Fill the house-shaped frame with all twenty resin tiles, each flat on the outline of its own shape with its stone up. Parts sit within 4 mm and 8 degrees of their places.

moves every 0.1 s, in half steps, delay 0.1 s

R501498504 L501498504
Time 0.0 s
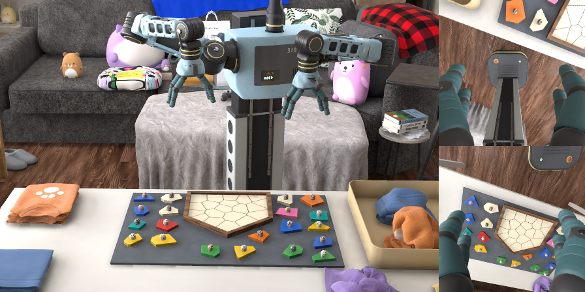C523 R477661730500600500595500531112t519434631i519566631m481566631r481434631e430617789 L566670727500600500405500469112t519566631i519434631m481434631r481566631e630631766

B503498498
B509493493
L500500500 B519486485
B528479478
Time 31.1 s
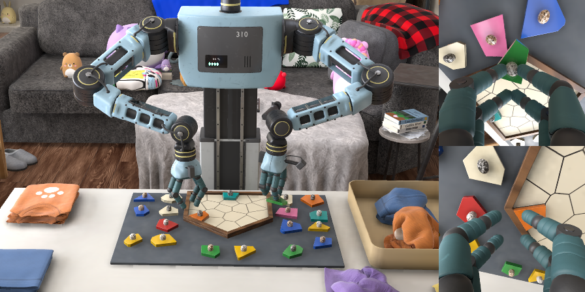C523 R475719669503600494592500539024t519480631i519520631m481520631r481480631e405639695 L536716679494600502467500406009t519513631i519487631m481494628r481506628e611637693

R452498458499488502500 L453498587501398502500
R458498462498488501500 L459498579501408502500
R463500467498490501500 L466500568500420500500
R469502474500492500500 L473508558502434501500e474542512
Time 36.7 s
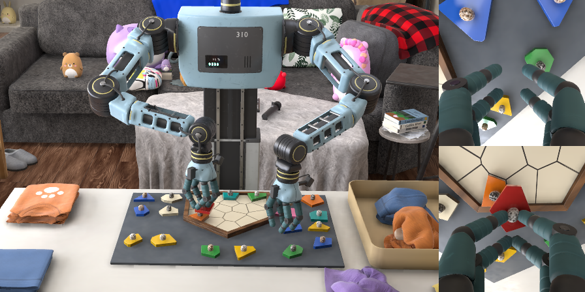C523 R487717662496600495574499432009t519489630i519514630m481506628r481494628e417644690 L543719634494600497554501416024t519520631i519480631m481480631r481520631e600642687

R529526512499542498500 L515518445498502499500
R515518508498524501500 L507516473
hold
R501502504
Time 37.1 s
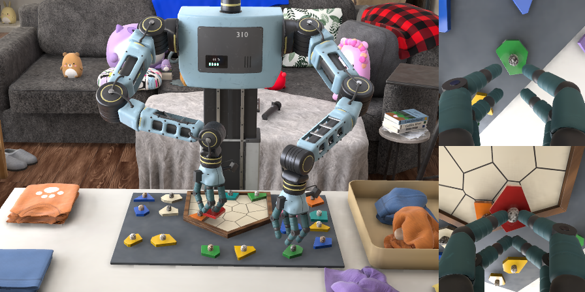C523 R491721663495600496555499417009t519489630i519514630m481506628r481494628e423649690 L545722624494600497553501415024t519520631i519480631m481480631r481520631e594642683

L501500502498500501500
hold
hold
L499500502
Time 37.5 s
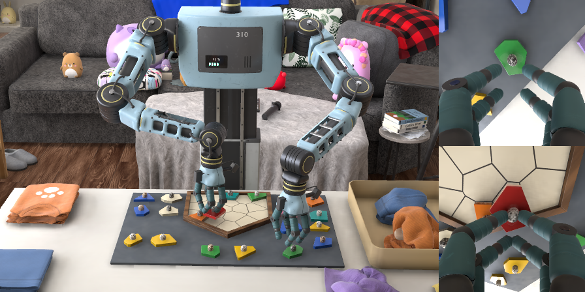C523 R492721663495600495555499416009t519489630i519514630m481506628r481494628e424650690 L545722624494600496553500415024t519520631i519480631m481480631r481520631e594643683

R499506502499504498500 L497504503
R497518503499508498500 L494510502
R497528505499510498500 L494516500
R497532505 L496518499
R499528502 L498522501
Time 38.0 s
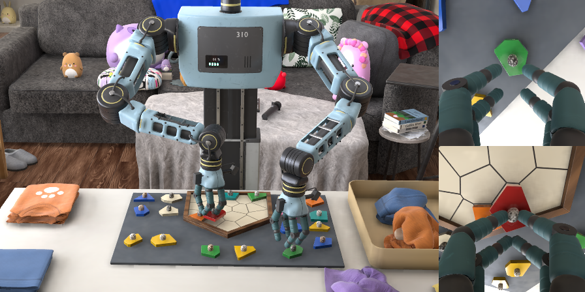C523 R491724664495600495552498414009t519489630i519514630m481506628r481494628e424651691 L545724624494600496553500415024t519520631i519480631m481480631r481520631e593643683

R496520501 L501526502
R496510499 L501524504
L499518502
L499510502
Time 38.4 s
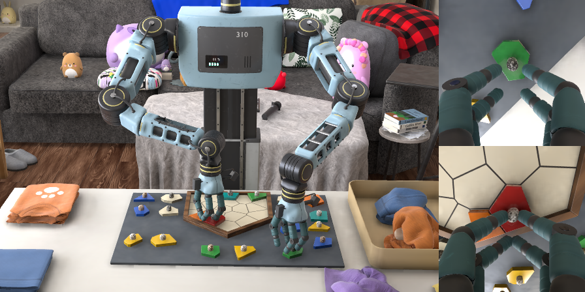C523 R491728664496600495550498414009t519489630i519514630m481506628r481494628e424652692 L545728624494600496553500415024t519520631i519480631m481480631r481520631e591645683

hold
L501502502
hold
hold
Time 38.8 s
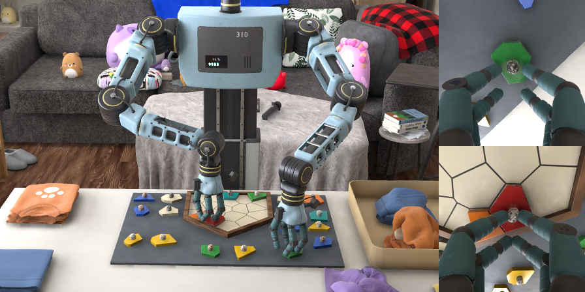C523 R491728663496600495551498414009t519489630i519514630m481506628r481494628e424652692 L545729624494600496553500415024t519520631i519480631m481480631r481520631e590646683

hold
hold
hold
L499496502
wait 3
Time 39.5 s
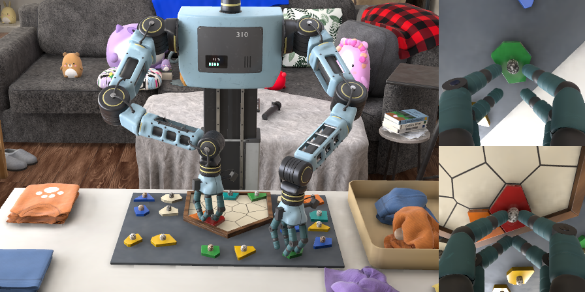C523 R491728663496600495551498414009t519489630i519514630m481506628r481494628e424652692 L545729624494600496553500415024t519520631i519480631m481480631r481520631e590646683

Rt500507498i500488496m500494498r500506498 L499500502t500495500i500505500m500505500r500495500
Rt500502499i500496498m500498499r500502499
Rt500499500i500501500m500501500r500499500 L499502504t500495500i500505500r500495500
Rt500497500i500503500m500503500r500497500 Lt500495500i500505500m500505500r500495500
Rt500495500i500505500m500505500r500495500 L501500502t500499500i500502500m500501500r500499500
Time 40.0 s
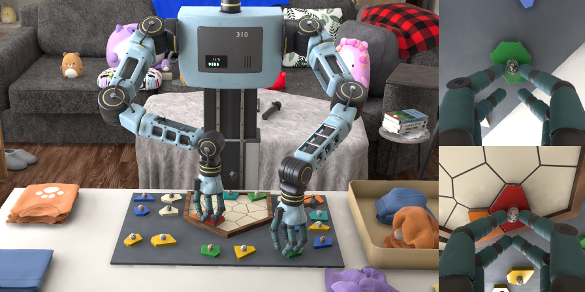C523 R491728663496600495551498414012t519488630i519516631m481507628r481493628e424652692 L544730624494600496553500415014t519515631i519485631m481485631r481515631e590646683

R499496502t500493500i500506500m500508501r500492501 Lt500496499i500507498m500507498r500494498
R499478502i500503500m500509502r500491502 Lt500492497i500513495m500512495r500489495
R499458502m500508502r500492502 L501496502t500490495i500516492m500515493r500485493
R497450503t500499501m500506502r500494502 L499476502i500515493m500511495r500489495
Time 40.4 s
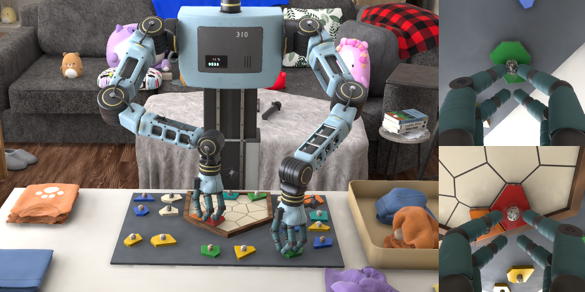C523 R491726664496600495551498414024t519481630i519521631m481515629r481485629e424652692 L545730624494600496553500415009t519513631i519487631m481493628r481508628e590646683

R492456507 L499454504t500490496i500516493m500509496r500491496
R483472513501500502500e480482497 L497438509500504500500
R475486520 L493434519500512500500
R462494528 L489444533500524500500
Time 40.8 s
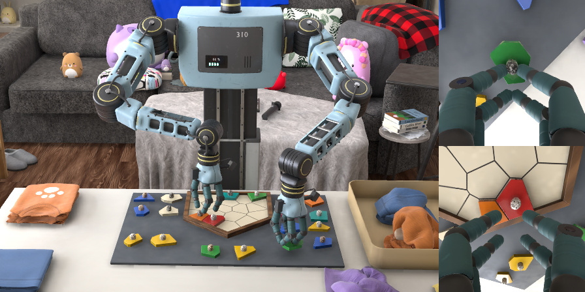C523 R489719665496600495551498414024t519480631i519521631m481519631r481481631e421650691 L544723624494600496552500415008t519512630i519488630m481495628r481506628e593644683

R454498536 L481460547500538500500
R442500544 L472478569502554499500
R433500549 L467490585502568499500
R428500553 L460496606502582499500
